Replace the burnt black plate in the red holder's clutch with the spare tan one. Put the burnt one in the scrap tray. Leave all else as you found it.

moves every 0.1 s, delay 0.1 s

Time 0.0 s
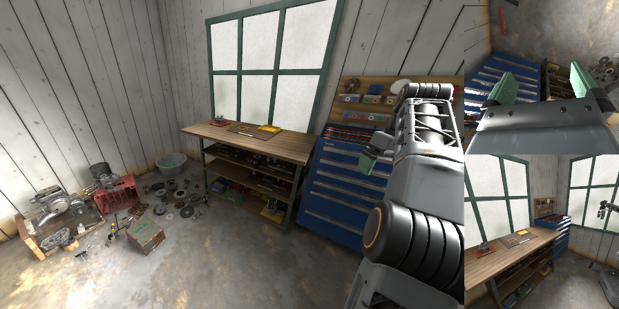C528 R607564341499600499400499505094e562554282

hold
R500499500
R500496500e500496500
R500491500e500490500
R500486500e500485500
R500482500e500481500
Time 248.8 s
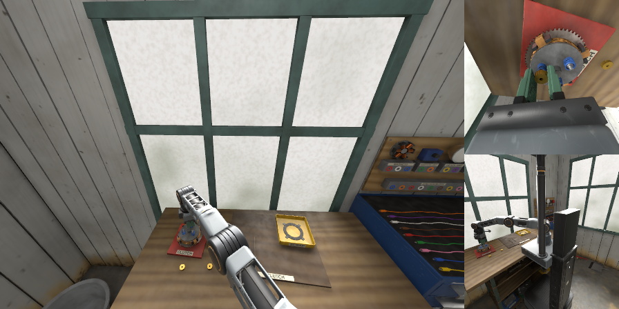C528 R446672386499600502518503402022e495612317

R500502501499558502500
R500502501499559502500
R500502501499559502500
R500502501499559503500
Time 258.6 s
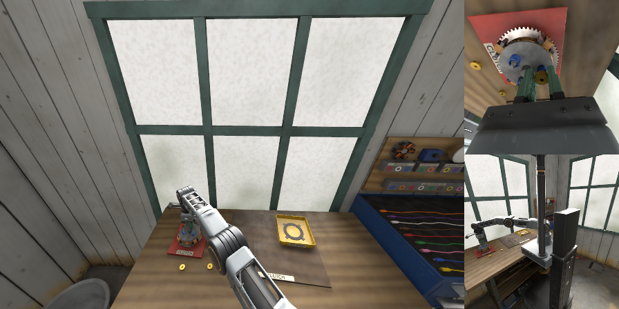C528 R446673386499600502523498597022e495613317

R501500500499541502500
R501499500500527501500
R501499500500513500500
hold
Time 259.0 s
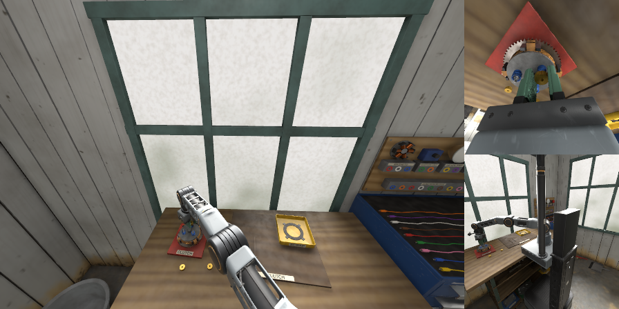C528 R446673386498600503567499575022e495611316

hold
R500499500500499500510
R500499500500499500509
hold
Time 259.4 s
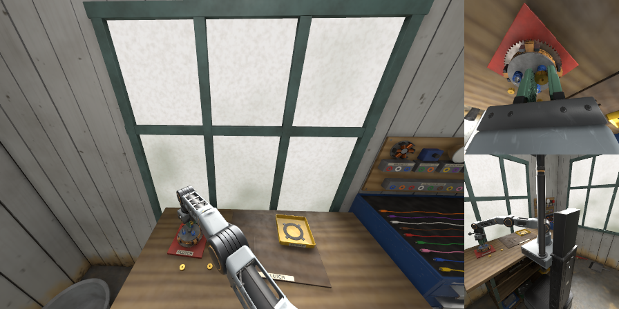C528 R446673386498600503569499573023e495611316

hold
R500501500500498500500
R501501500500487500500
R501500500500472499500
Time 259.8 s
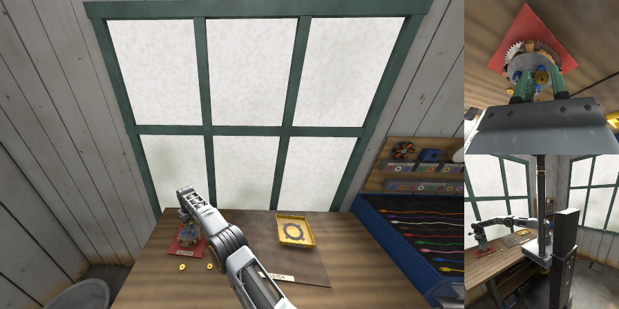C528 R446673386498600503567499575031e495611316

R500499500500458499500
R499500500501448498500
R500501500501443498500
R500500499501442498500
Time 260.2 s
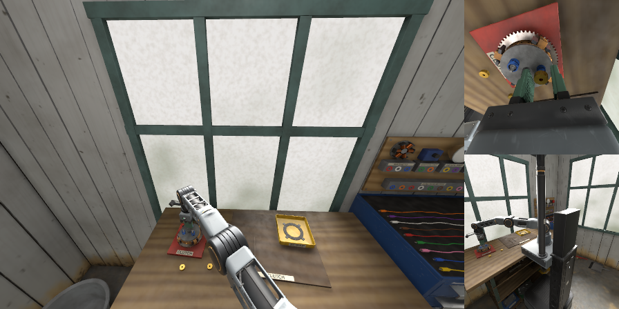C528 R446673386499600502509498600031e495613317

R501500500501442499500
R500499500501442499500
R500499500501442498500
R500500500501442498500
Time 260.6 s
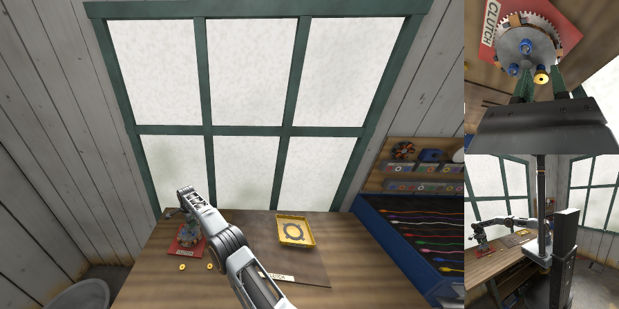C528 R446673386498600502432497573031e495612317

R500500500501442498500
R501500500501443499500
R500500499501443499500
R500500500501442498500
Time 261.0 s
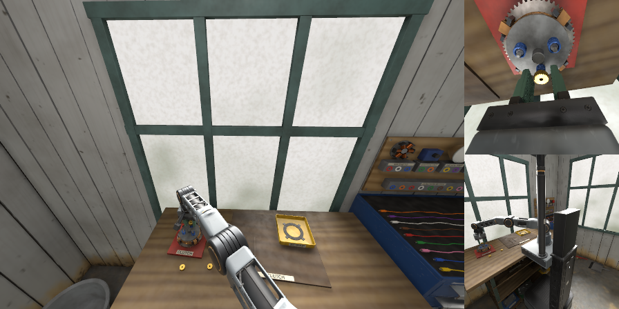C528 R446673386498600502400498499031e495612317

R500500500501442498500
R500500500501442498500
R501499500501442499500
R501500500501442498500
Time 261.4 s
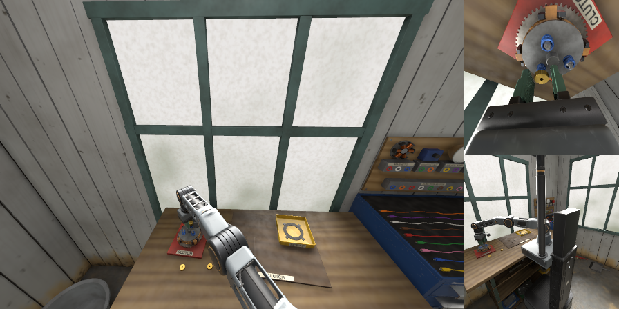C528 R446673386499600502434501425031e495612317

R500500500501442498500
R500500500501442498500
R500500500501442499500
R500500500501443499500
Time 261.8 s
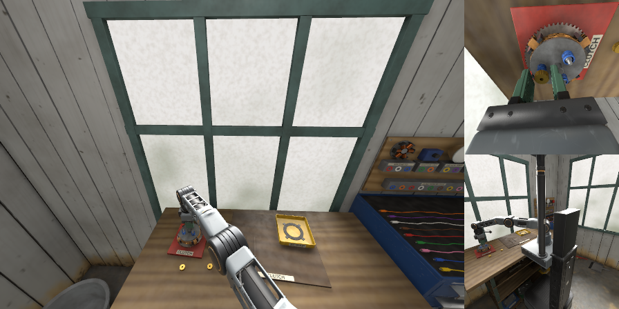C528 R446673386499600502522502402031e495612317

R500500500501442499500
R500500500501442498500
R500500500502442498500
R500500500502442498500
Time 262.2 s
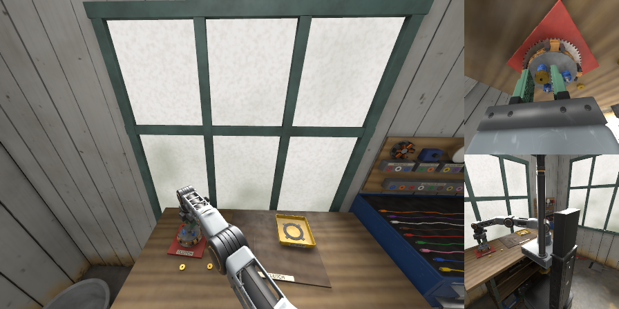C528 R446673386499600502587502451031e495612316

R500499500501442499500
R500500500501444499500
R500500500501454499500
R500500500501465499500
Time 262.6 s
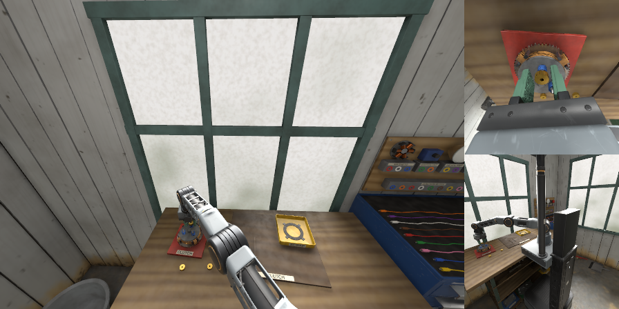C528 R446673386498600502598502519031e495611316

R500499500500481499500
R501500500500493500500
R500500500500499500500
hold
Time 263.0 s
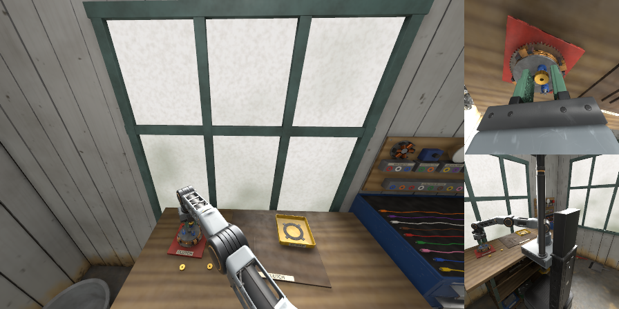C528 R446673386498600502591501542031e495611316

R500500500
hold
hold
R500500500500500500468
hold
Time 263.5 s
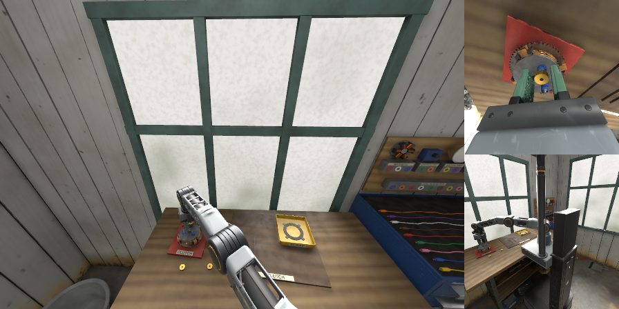C528 R446673386498600502591501542031e495611316

hold
hold
hold
hold
R500500500500502500500
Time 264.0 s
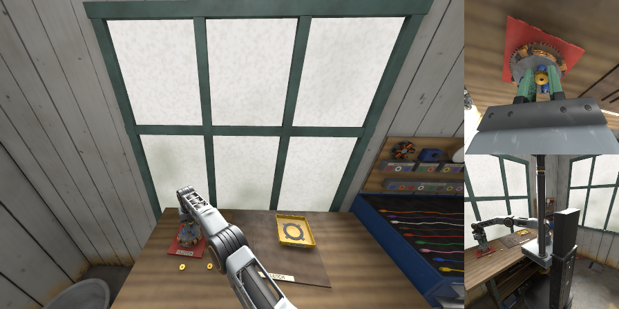C528 R446673386498600502591501542022e495611316

R500500500500514501500
R500500500500528501500
R500500500499543501500
R500500500499552502500
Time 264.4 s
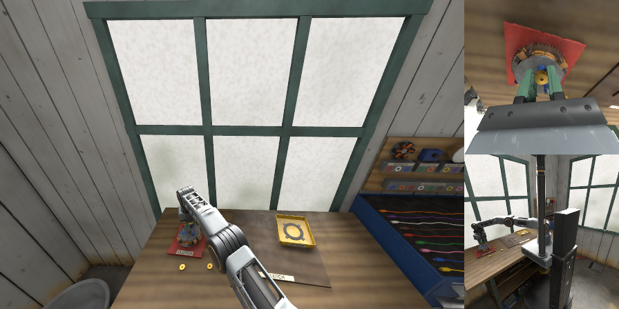C528 R446673386499600503597501523022e495611316

R500500500499557503500
R500500500499558503500
R500500500499558503500
R500500500499558503500
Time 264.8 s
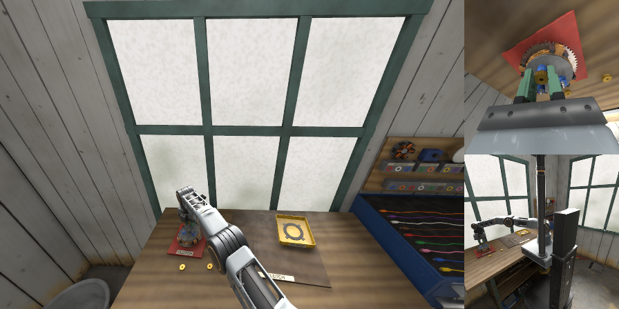C528 R446673386499600503579502439022e495612316

R500500500499558503500
R500500500499558503500
R500500500499558502500
R500500500499558502500
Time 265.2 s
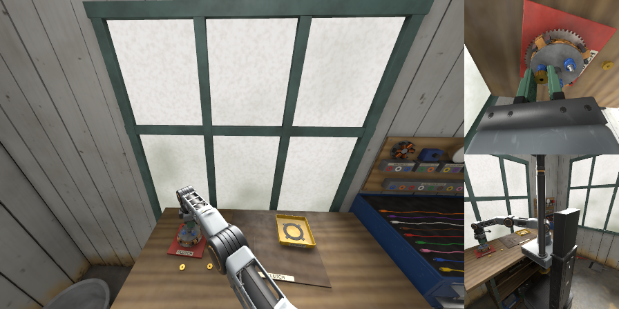C528 R446673386499600502508502400022e495612316

R500500500499558502500
R500500500499558502500
R500500500499558502500
R500500500499558502500
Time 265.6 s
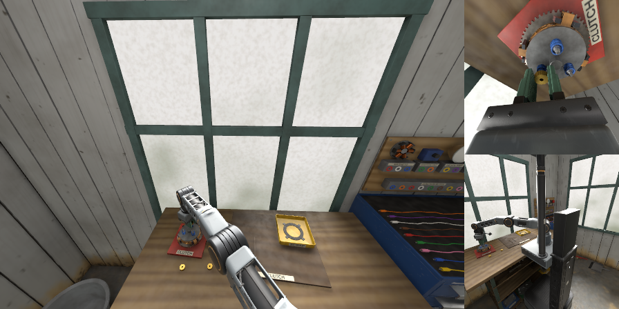C528 R446673386499600503439501421022e495612316

R500500500499557502500
R500500500499558503500
R500500500499558503500
R500500500498558503500
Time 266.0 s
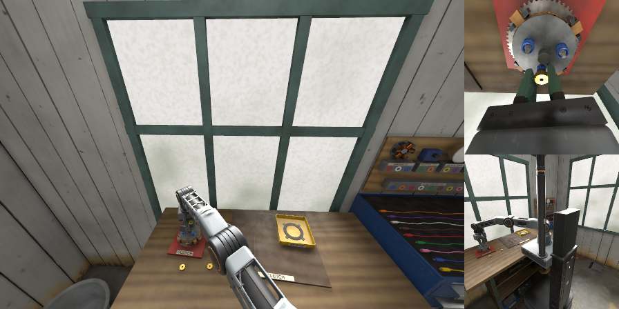C528 R446673386500600503400500492022e495612316

R500500500499558503500
R500500501499558503500
R500500501499558503500
R500500501499558503500
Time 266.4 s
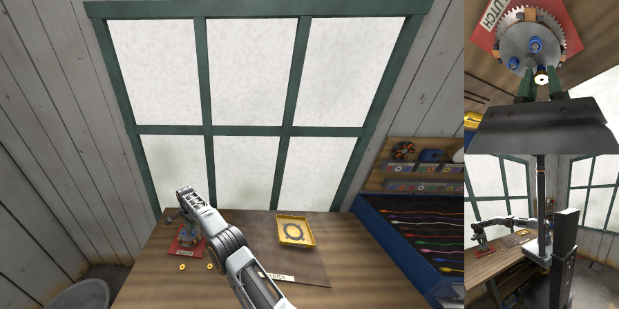C528 R446673386500600502427498568022e495613316

R500500501500558502500
R500500500500558502500
R500500500500558502500
R500500500499556502500
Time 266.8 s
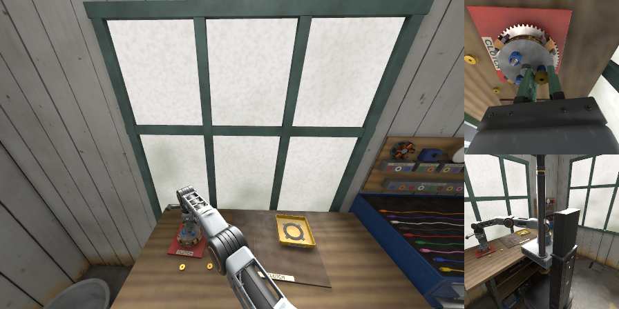C528 R446673386499600502502498600022e495612317

R500500500499547502500
R500500500499535501500
R500499500499519501500
R500499500500507501500
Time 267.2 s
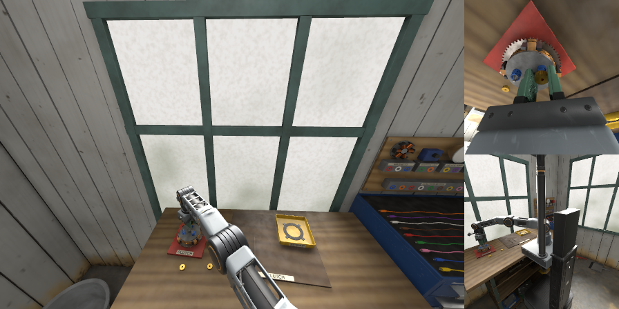C528 R446673386499600502567499574022e495612317

hold
hold
R500499500500500500510
hold
hold
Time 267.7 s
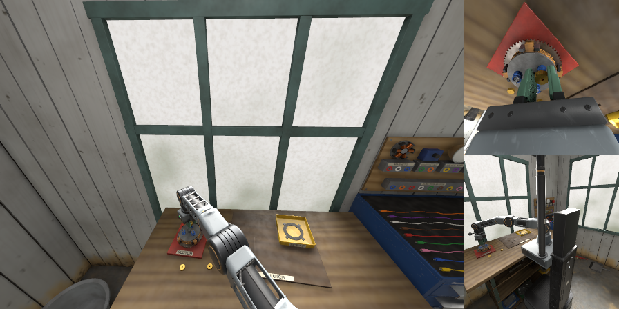C528 R446673386498600502569499573022e495611316

hold
R500500500
hold
R500501500500498500500
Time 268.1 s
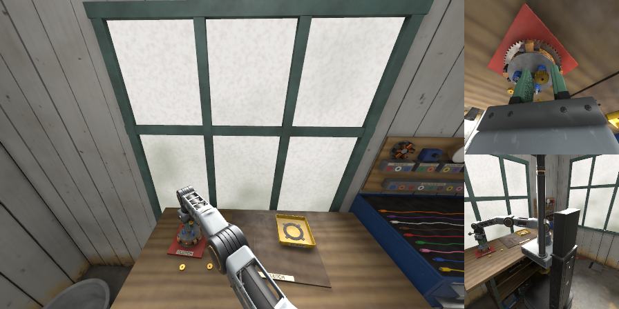C528 R446673386498600502569499573032e495611316

R501500500500488500500
R501500500500476499500
R500500500501462499500
R500500500501452499500
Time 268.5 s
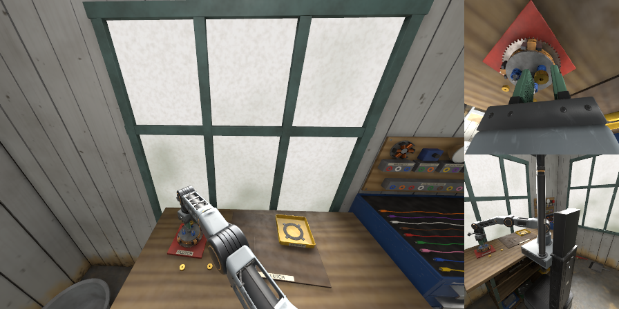C528 R446673386498600502555499583032e495612317

R500500500501448498500
R500500500501447498500
R500500500501447498500
R500500500501447499500
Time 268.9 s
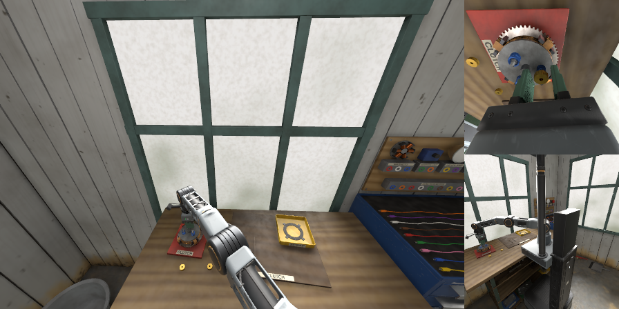C528 R446673386499600502487498599032e495612316

R500500500501447499500
R500500500501449498500
R500500500501458498500
R500500500500469499500
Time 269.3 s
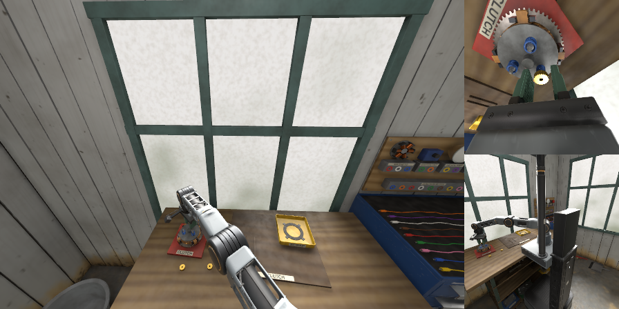C528 R446673386499600502417498556032e495612316

R501499500500484500500
R501500500500494500500
hold
hold
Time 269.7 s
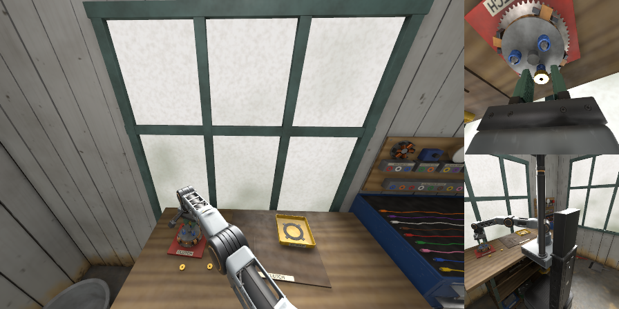C528 R446673386498600502408498538032e495612317

R500499500500501500468
hold
hold
hold
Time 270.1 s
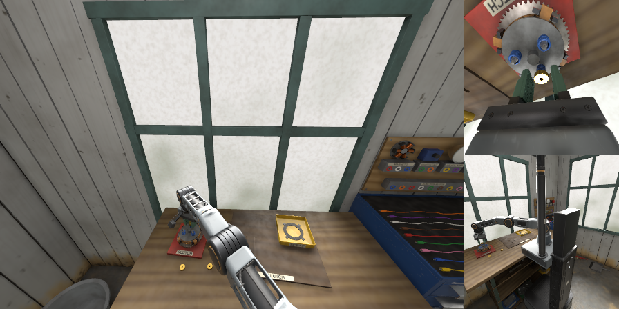C528 R446673386499600502408498538032e495612317

hold
hold
R500500500500502500500
R500500500500512501500
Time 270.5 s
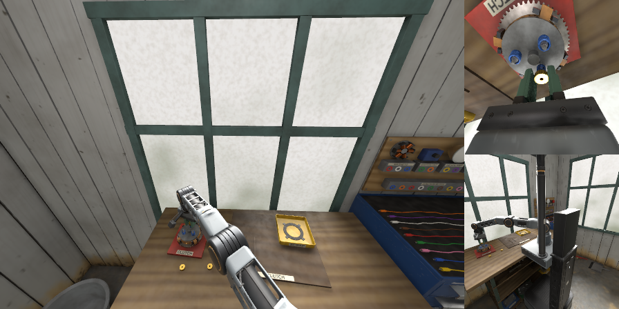C528 R446673386499600502408498539022e495612317

R500500500499524501500
R500500500499538501500
R500500500499548502500
R500500500499553502500
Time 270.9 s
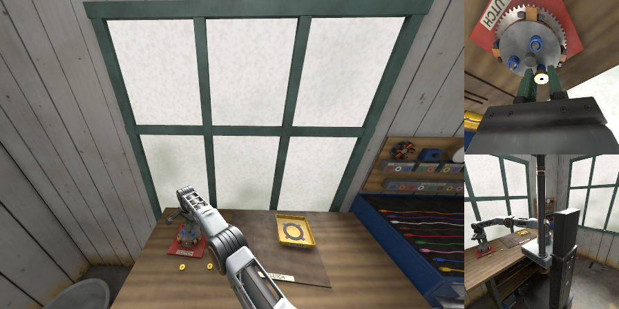C528 R446673386499600502431498572022e495613317

R500500500499553502500
R500500500500553502500
R500500500500554502500
R500500500499554502500
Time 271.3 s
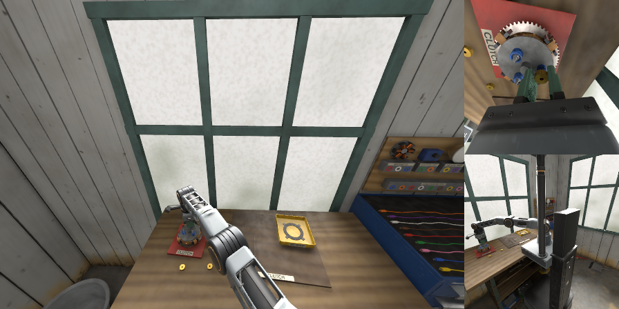C528 R446673386499600502490498599022e495612317

R500500500499552502500
R500500501499543501500
R500500501500531501500
R500500501500517500500
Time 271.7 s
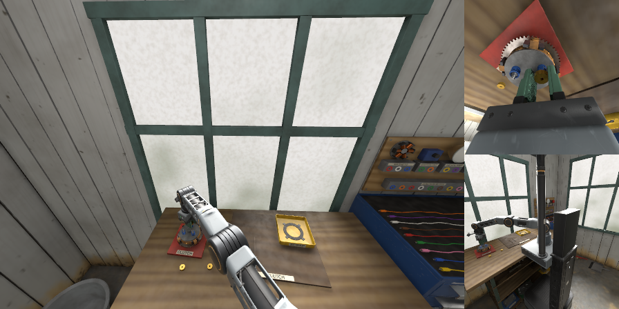C528 R446673386498600502557500582023e495612317

R500500500500507500500
hold
hold
R500500500500501500510
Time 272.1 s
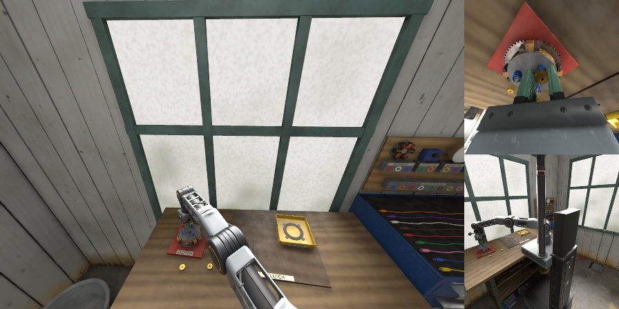C528 R446673386498600502568500573022e495612317

hold
hold
hold
hold
hold
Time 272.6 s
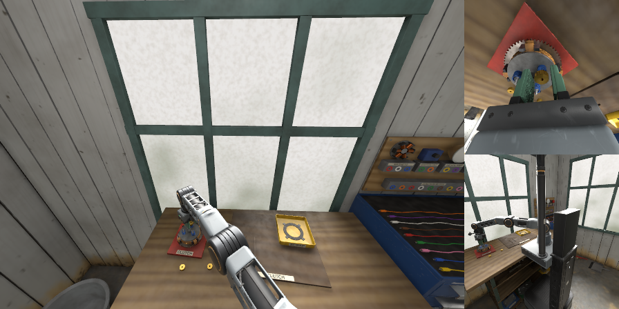C528 R446673386498600502569500573032e495612317

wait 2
R500493500
R500486499500497500500
R500480493499486499500
R500481486498473498500
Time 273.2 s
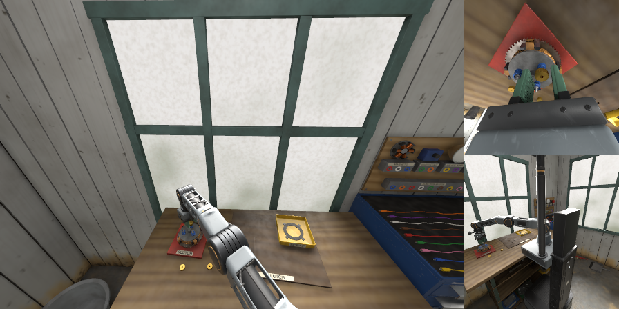C528 R446670386498600502568500574032e495611316

R499488479499459498500
R499497475500449499500
R499502472500444500500
R499503472500443500500
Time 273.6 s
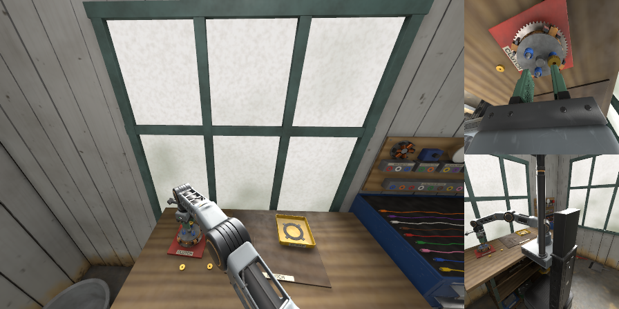C528 R445666378500600500520500598032e495598312

R499504472500443499500
R499505472500443499500
R499507473500444500500
R499510473500444500500
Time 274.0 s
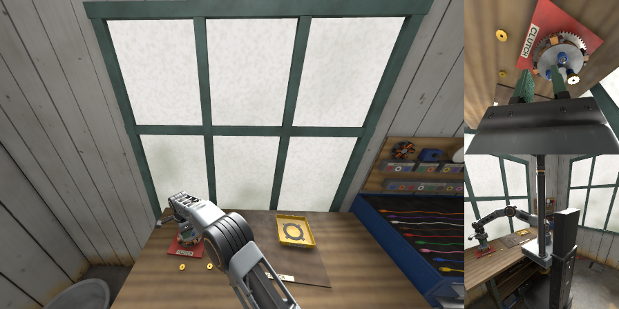C528 R445668365500600500434500575032e496585305

R499513472500443499500
R499515472500443499500
R498518473500443500500
R499521474500445500500
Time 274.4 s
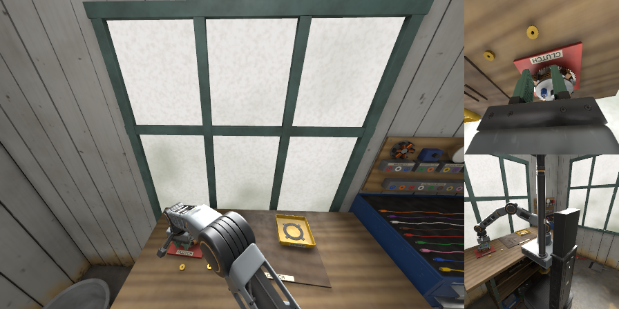C528 R444673353500600500400500503032e495580300

R499527476500451499500
R499531481500461499500
R500527489500477500500
R500518496500490500500
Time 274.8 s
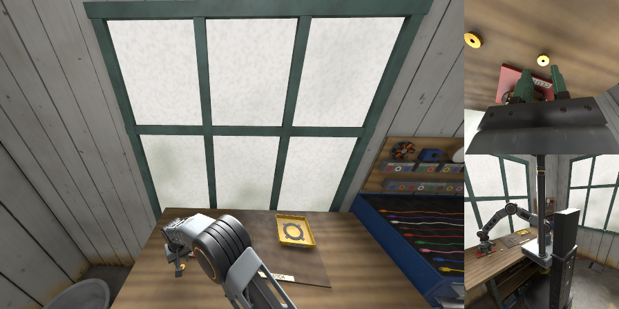C528 R444683345500600500416501446032e492582299

R501509499
hold
hold
hold
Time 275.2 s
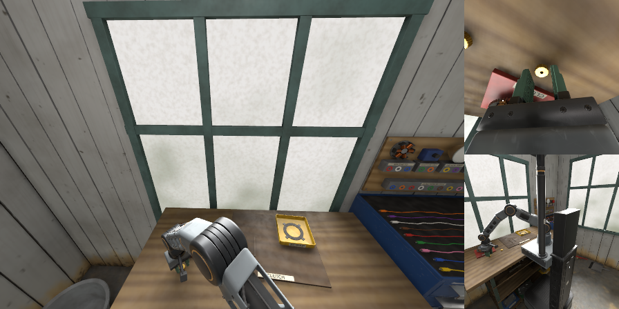C528 R444688344500600500421501439032e491584299

R500504500
R500508500
R500511500
R500510500
R500506500
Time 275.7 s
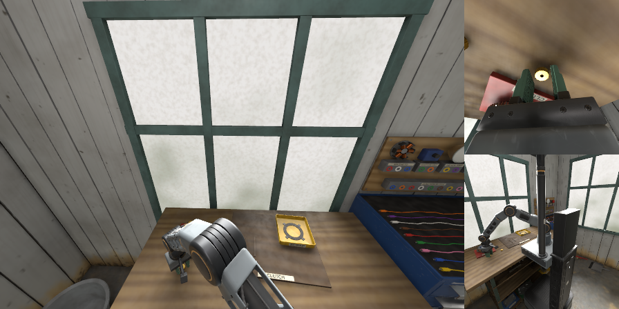C528 R444691344500600500421501439032e490585300

hold
hold
R500500500500500500468
hold
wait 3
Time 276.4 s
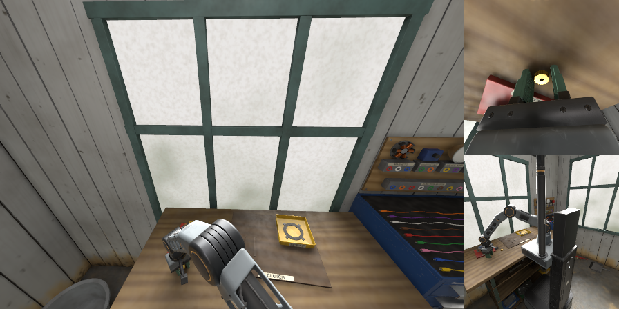C528 R444693344500600500421501439032e490587300

hold
hold
hold
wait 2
R500492501500498500500
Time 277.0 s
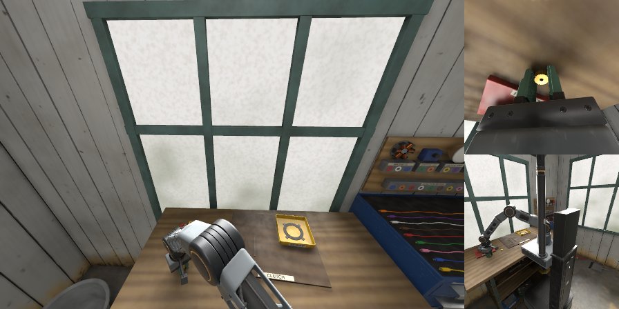C528 R444693344500600500421501439022e490587300

R500483503500493500500
R499473509500476500500
R497468516500458500500
R496467521500447500500
